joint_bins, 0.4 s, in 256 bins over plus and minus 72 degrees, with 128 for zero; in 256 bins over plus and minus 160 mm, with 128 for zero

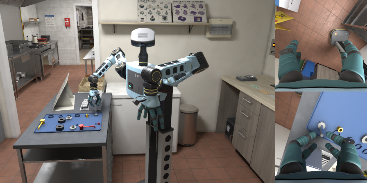R joints 52 123 -91 126 87 -51 1, 207 -494 103, -1 1 -100, 100 5 -1, 23, tips 19 -20 131, 19 20 131, -19 20 131, -19 -20 131. L joints 20 129 -21 106 -54 84 -90, 345 478 367, 0 0 -100, 0 -100 0, 112, tips 19 66 131, 19 -66 131, -19 -66 131, -19 66 131. Torso joints 832. Base. Camera 916 1228 820, -53 -79 -31, -83 55 1

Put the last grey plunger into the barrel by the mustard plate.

128 127 127 127 127 129 128 53 128 128 128 128 128 128 128 128 128 128 128 128 128 128 128 128 128 128 128 255 128 128 128 128 128 128 128 128 128 128 128 128 128 128 128 128
